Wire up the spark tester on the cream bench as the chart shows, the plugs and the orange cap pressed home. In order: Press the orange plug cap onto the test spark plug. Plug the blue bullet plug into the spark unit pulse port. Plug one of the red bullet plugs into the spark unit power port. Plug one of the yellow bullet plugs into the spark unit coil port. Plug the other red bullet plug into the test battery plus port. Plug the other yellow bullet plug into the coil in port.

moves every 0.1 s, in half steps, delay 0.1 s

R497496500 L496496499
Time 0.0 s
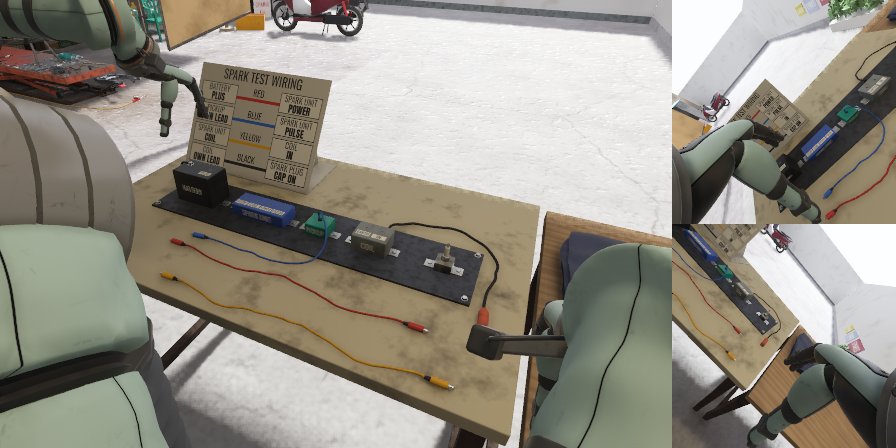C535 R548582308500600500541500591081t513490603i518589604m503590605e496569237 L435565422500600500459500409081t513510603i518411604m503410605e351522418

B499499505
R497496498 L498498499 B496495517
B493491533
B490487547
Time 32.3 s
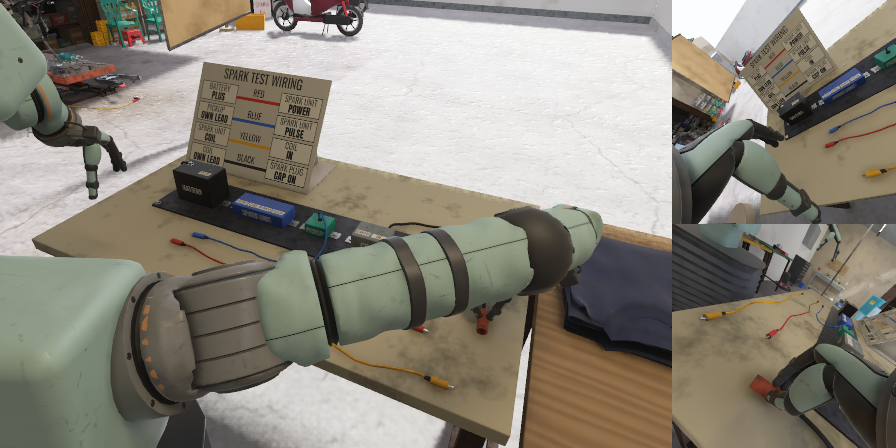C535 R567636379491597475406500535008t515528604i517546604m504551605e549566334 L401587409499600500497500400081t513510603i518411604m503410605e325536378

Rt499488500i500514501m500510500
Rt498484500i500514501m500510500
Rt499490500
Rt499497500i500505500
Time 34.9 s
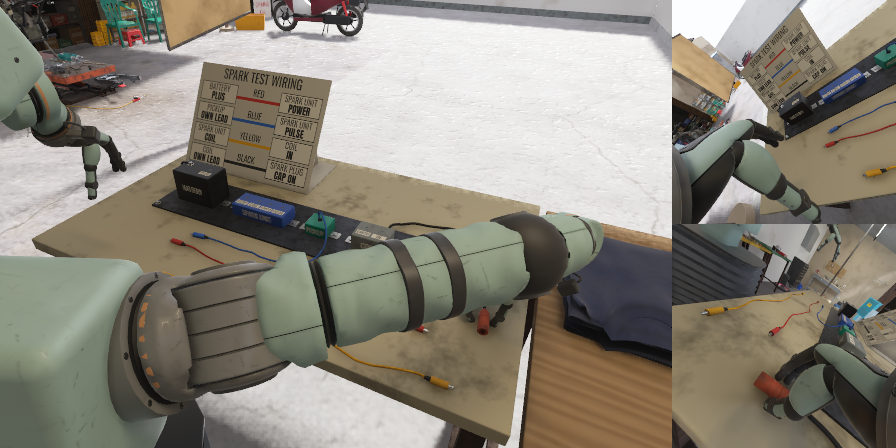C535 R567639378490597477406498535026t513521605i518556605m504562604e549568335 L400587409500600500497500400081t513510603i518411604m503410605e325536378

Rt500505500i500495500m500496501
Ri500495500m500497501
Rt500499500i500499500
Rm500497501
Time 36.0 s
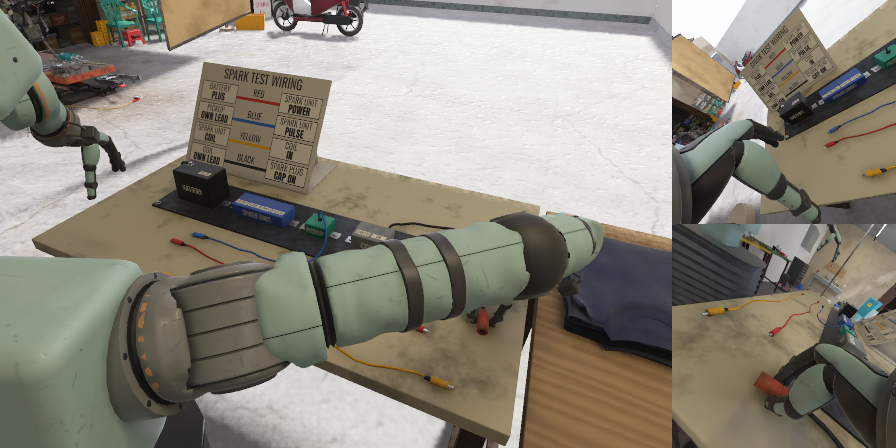C535 R567639378490597477406498535021t512522605i518552606m504560604e549568335 L400587409500600500497500400081t513510603i518411604m503410605e325536378

Rt504535483i499477489m500489497
Rt505535481i499474487m500488497
Rt505534482i499472485m500493498
Rm500494499
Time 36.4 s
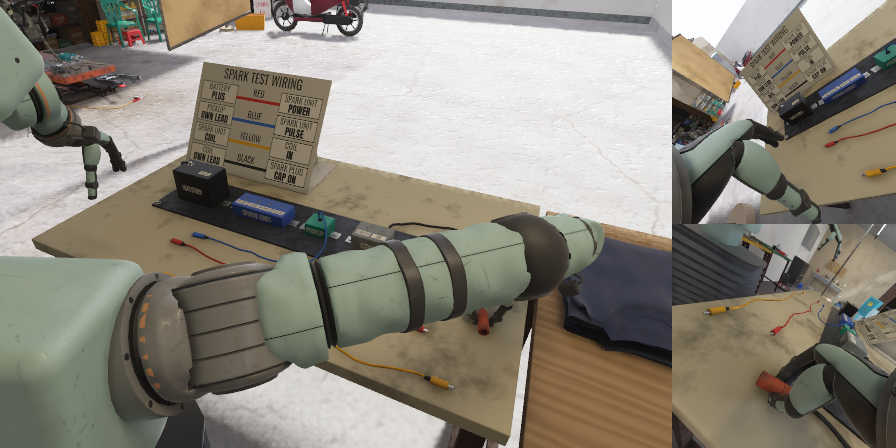C535 R567639378490597477406499535013t512528603i517552605m504555602e549568335 L401587409499600500497500400081t513510603i518411604m503410605e326536378

Rt505532483
hold
R500502497
R500484497501500498500
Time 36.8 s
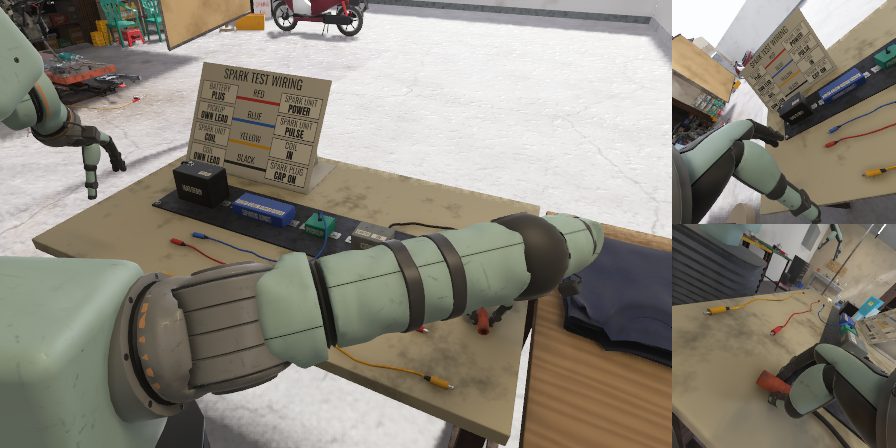C535 R567639378490597476406499535012t512528603i517552605m504554602e549568335 L401587409500600500497500400081t513510603i518411604m503410605e325536378

R500460497504500498500
R497430498508498499500t506530485i499473487m500495499
R494412498512498497500t506523490i499478490m500497499
R490416503521498496500t506525489m500496499
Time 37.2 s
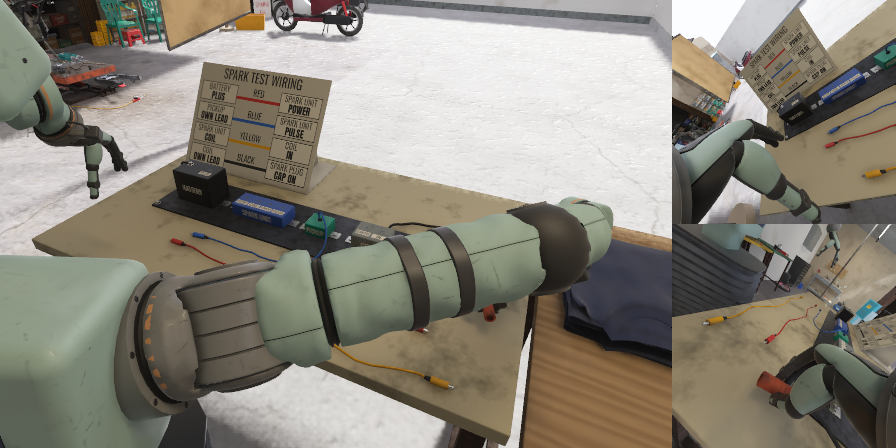C535 R568629378492598481406499534013t510528603i518551605m503555604e550562331 L401587409499600500497500400081t513510603i518411604m503410605e325536378

R487430513531496496500t507528487i498476488m500494498
R490450520535494494500t507531483i497474486m500493497
R490466523535494494500t507528486i497476488m500494498
R487478523535494494500t507527487
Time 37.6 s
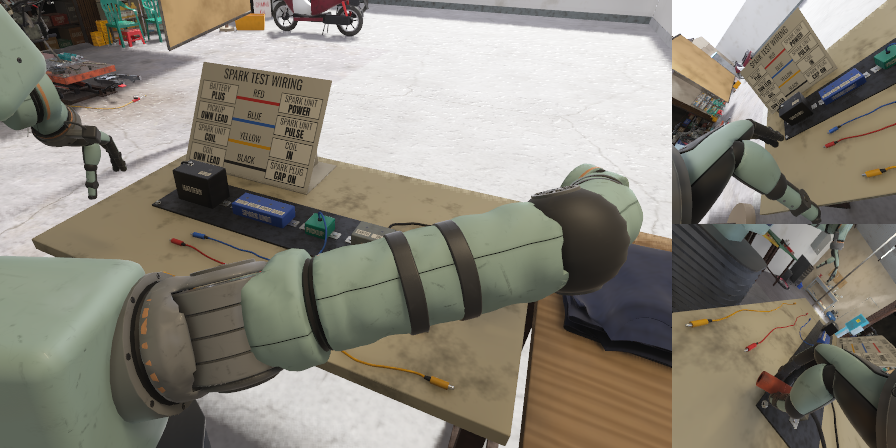C535 R566616382497600504405496530013t510528603i519551605m503555604e550552321 L401587409499600500497500400081t513510603i518411604m503410605e325536378

R487482520536496492500t507525489i498478490m500496499
R487484520536496492500t507528486i498476488m500495498
R487486523536494492500t507532483i498473486m500493497
R487488523536494492500t507533482i499472485
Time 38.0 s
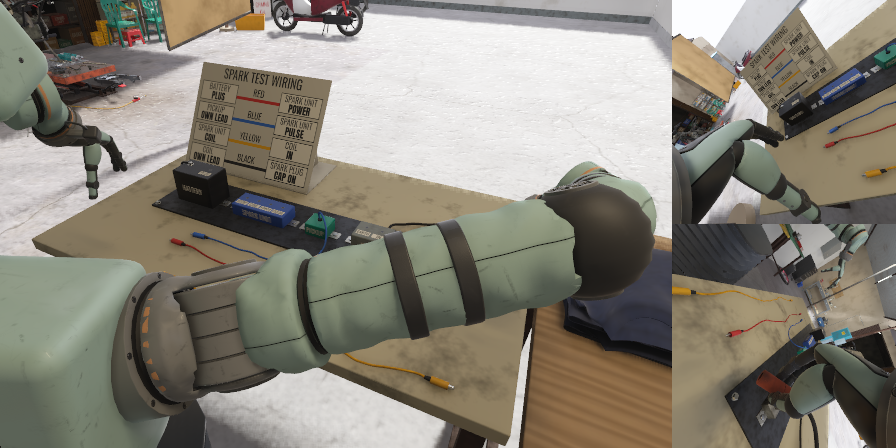C535 R563612389503594534403494524013t512528603i518551605m503555604e549547314 L401587409499600500497500400081t513510603i518411604m503410605e325536378

R489488521536494492500
R489486521535494494500
R487486523535496494500
R489488524536496492500t506527487i499476488m501496498
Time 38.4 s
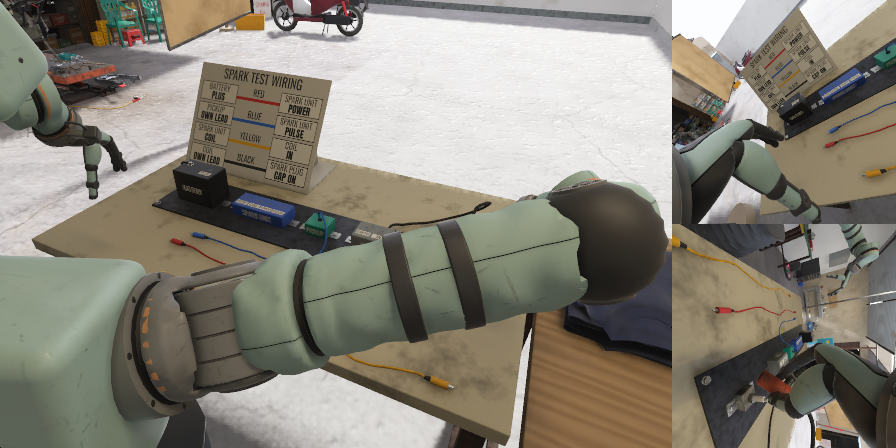C535 R561610396506581558402494519012t512528603i517551605m503555603e548545311 L401587409499600500497500400081t513510603i518411604m503410605e325536378

R487488523536494492500t506525489i499477489m501497499
R487490523536494492500t506524490i499478490
R489490524536494492500t505523490m500497499
R489490524536494492500
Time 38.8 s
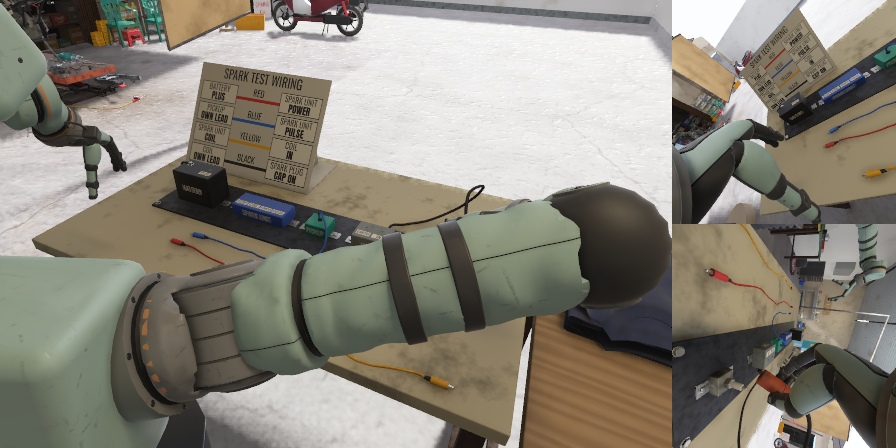C535 R559608402507565576401495514013t512527604i518551605m504555604e548545310 L401587409499600500497500400081t513510603i518411604m503410605e325536378

R489494524536496492500
R489500524536496492500
R490506525535494494500
R493524525529496495500
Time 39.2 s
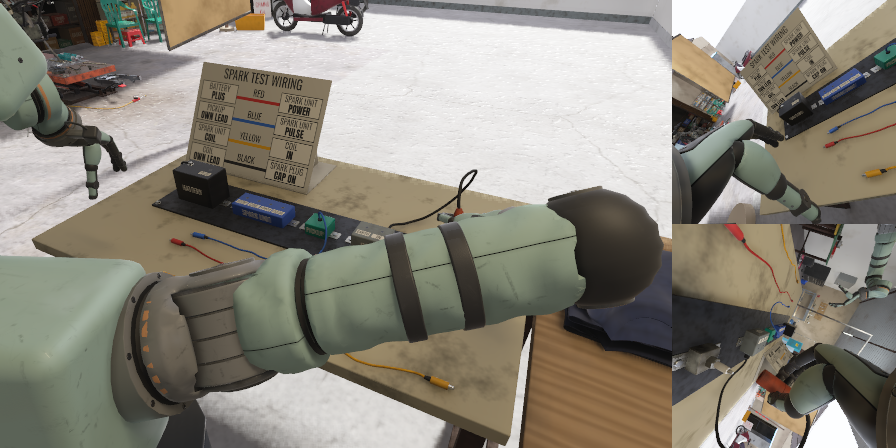C535 R557607409506539592400498508013t512527604i518551605m504555604e549549314 L401587409499600500497500400081t513510603i518411604m503410605e325536378

R495538519522498494500
R497536513516498495500t505527488i499476489m500496499
R497528508510498497500t505526489i499477489
R496514502504500498500t505523490i499478490m500497499
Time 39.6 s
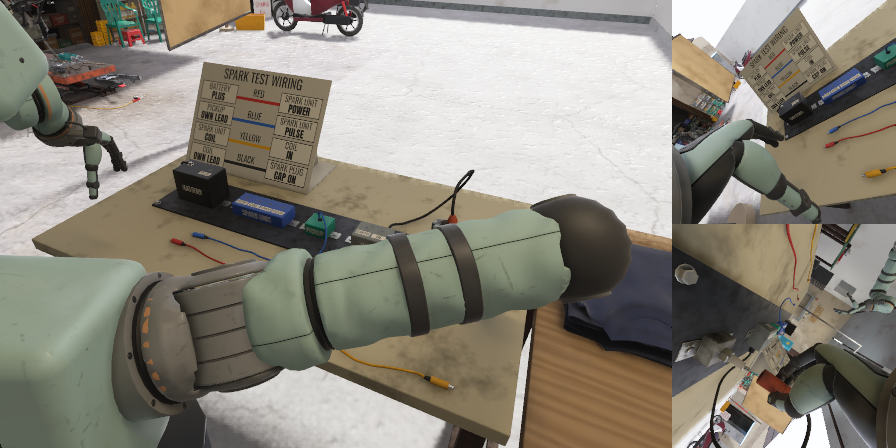C535 R557614413506527596400500506013t512528604i517552606m503555604e550554320 L401587409499600500497500400081t513510603i518411604m503410605e325536378

hold
Rm500498499
hold
hold
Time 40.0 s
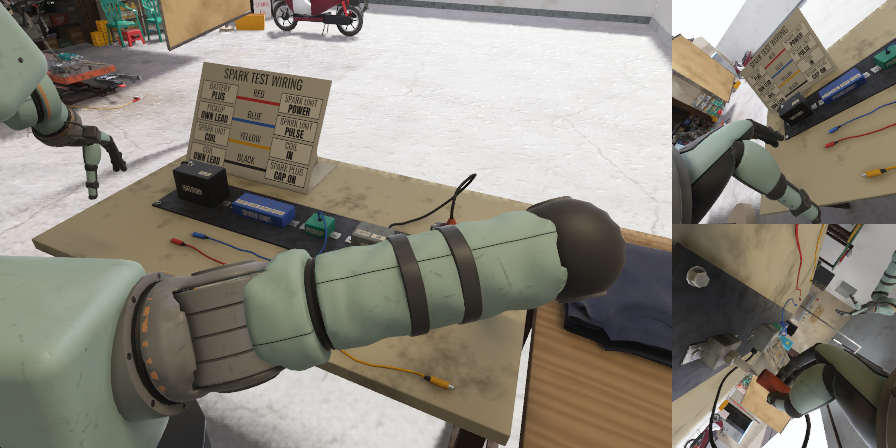C535 R557616413506526596400500506013t513527604i518552606m503555604e551555321 L401587409499600500497500400081t513510603i518411604m503410605e325536378

hold
R498498499509500505500
R500500500520500507500
R502500501522500507500
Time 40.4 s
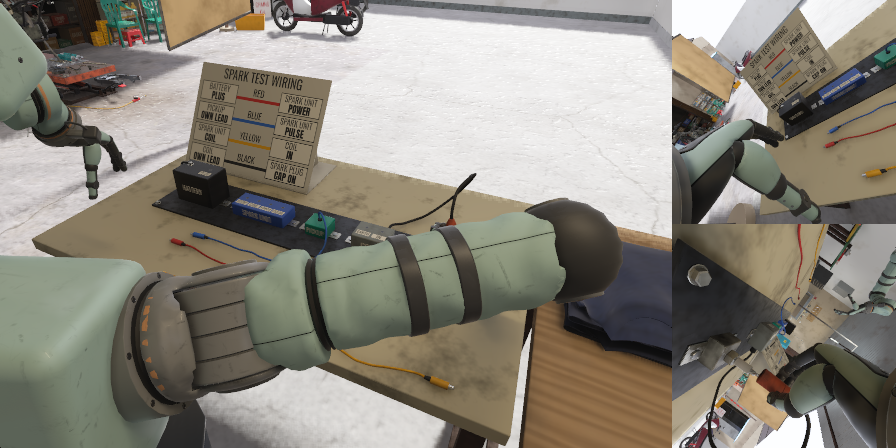C535 R557616413505521598400497506013t513527604i518552606m503555604e551556322 L401587409499600500497500400081t513510603i518411604m503410605e325536378

R500502500521500509500e499522524
R500504500514500505500
R498504499
R497506498
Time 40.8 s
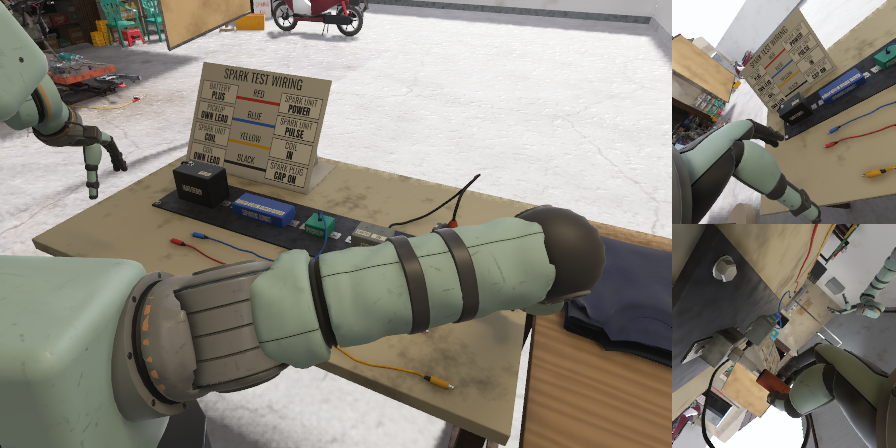C535 R558617414504510599400492505013t513527604i518552606m503555604e551561326 L401587409499600500497500400081t513510603i518411604m503410605e325536378

R497506498t503523491
hold
hold
hold
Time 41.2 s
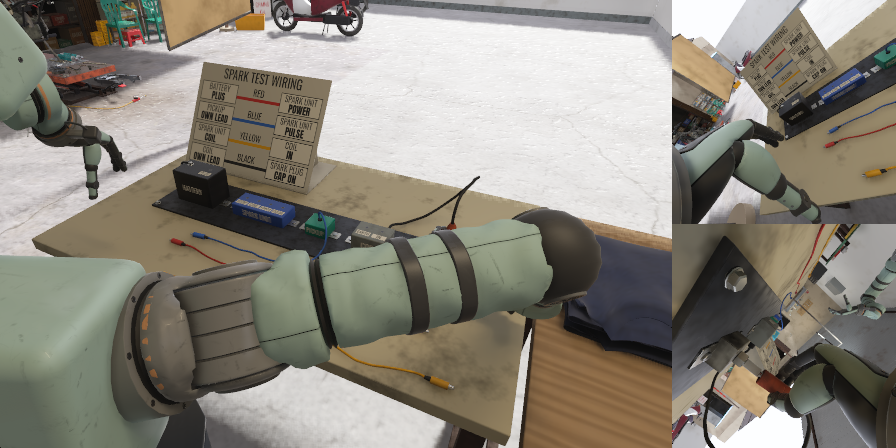C535 R557619414504510599400492505013t512527604i518551605m503555604e551561327 L401587409499600500497500400081t513510603i518411604m503410605e325536378

hold
R497498498
R495498496
R495500496
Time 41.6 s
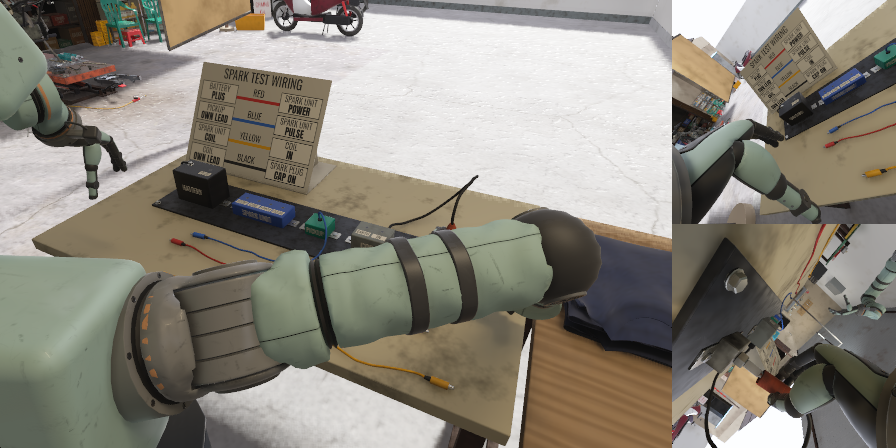C535 R557619414504510599400492505013t512527604i518551605m503555604e551561327 L401587409499600500497500400081t513510603i518411604m503410605e325536378

R497502498
R498504499
R498504499
Rt507527488i499476488m500496498
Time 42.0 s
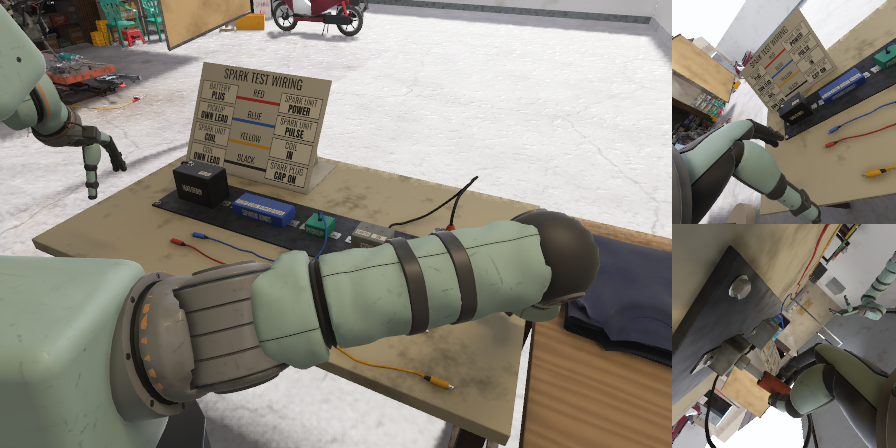C535 R557620414504509599400492505013t511527604i518551605m503555604e551562327 L401587409499600500497500400081t513510603i518411604m503410605e325536378

R498502499t508530485i499474486m500494498
Rt509533482i499472484m501493497
hold
hold
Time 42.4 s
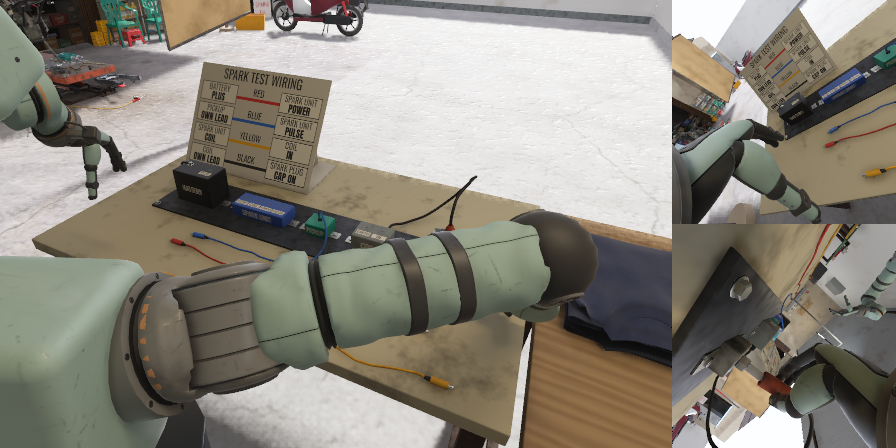C535 R557620414505509599400492505012t510528604i517551605m503554603e551562327 L401587409499600500497500400081t513510603i518411604m503410605e326536378

R498496499
R498492499497500500500
R499492502493500500500
R498492503486500499500t508530485i499474486m499495498
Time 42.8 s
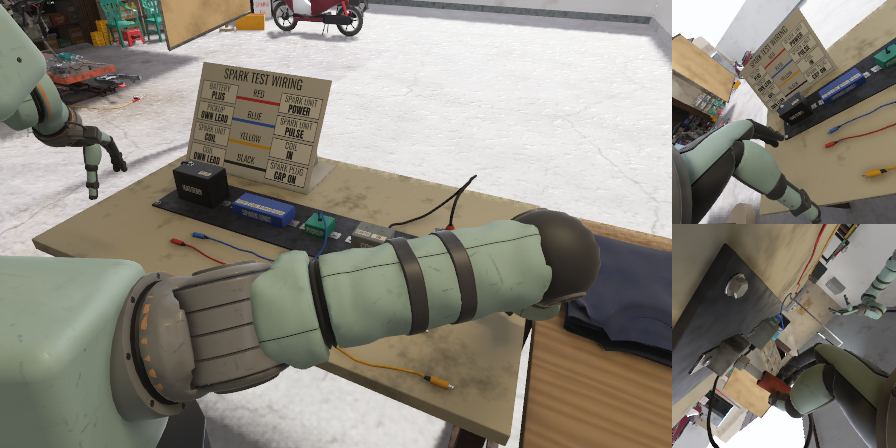C535 R557619414505512599400492506012t512528604i518551605m504554603e551561327 L401587409499600500497500400081t513510603i518411604m503410605e325536378

R495492504481502498500t507523490i499478489m499497499
R495492504481502498500m499498499
Rt505523490
Ri499478490
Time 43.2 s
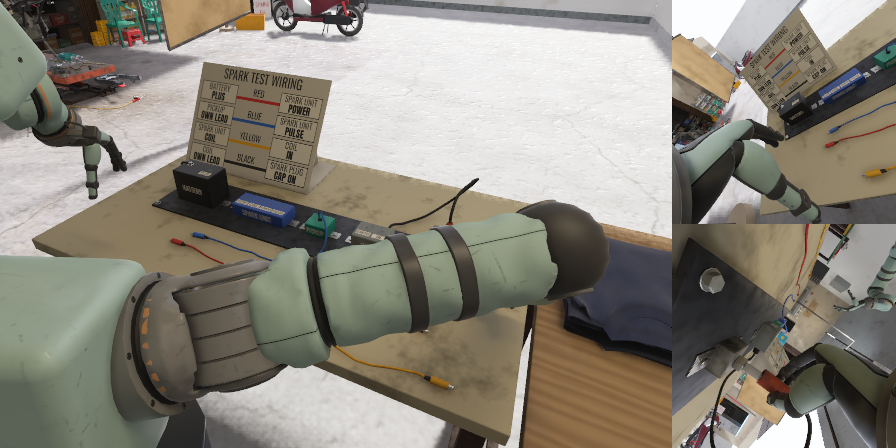C535 R557619415506524597400494507013t513527604i517551605m503554603e551558325 L401587409499600500497500400081t513510603i518411604m503410605e325536378

hold
hold
hold
hold
